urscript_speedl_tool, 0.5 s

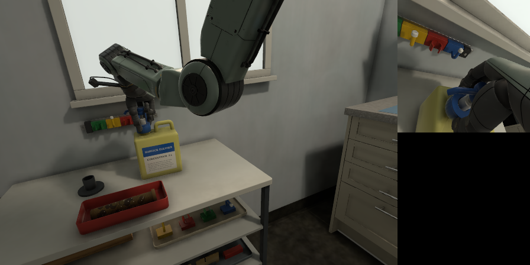R -233 203 728, 1 100 0, 16 0 99, 49, tips 15 22 148, 33 89 150, 9 91 150, -13 52 68. Camera 414, -3 33 94, 100 8 0

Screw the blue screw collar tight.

speedl(in_tool([0.000, 0.000, -0.101, -0.01, 0.03, 0.00]), a=5)
rq_move(104)
set_thumb([0.004, -0.018, 0.000])
set_index([-0.004, 0.022, 0.000])
set_middle([0.000, 0.018, 0.000])
set_ring([0.000, -0.007, 0.020])
